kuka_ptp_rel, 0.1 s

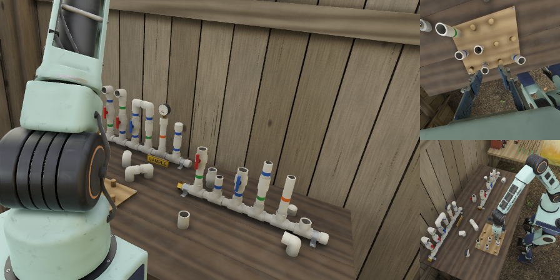R joints -30 32 25 109 -19 45 66, 320 353 145, -2 -2 -100, 1 -100 2, 48. Torso joints 394. Base. Camera -177 -302 564, 85 36 -37, 43 -89 12

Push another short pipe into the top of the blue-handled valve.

PTP_REL {A1 -0.99, A2 1.16, A3 -0.45, A4 -0.40, A5 -0.51, A6 -0.72, A7 0.91}
